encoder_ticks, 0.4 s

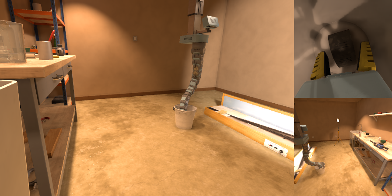R joints 67 -5 6 17 26 -18 -81, 169 -178 39, 18 0 -98, 3 -100 0, 87. Torso joints 124. Base. Camera 1631 -1503 929, -85 45 -27, 46 89 2
2810,1991,2111,2246,2340,1849,1131,87,124,0,0,2048

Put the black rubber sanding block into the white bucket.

2874,1957,2128,2325,2323,1783,1187,87,124,0,0,2048
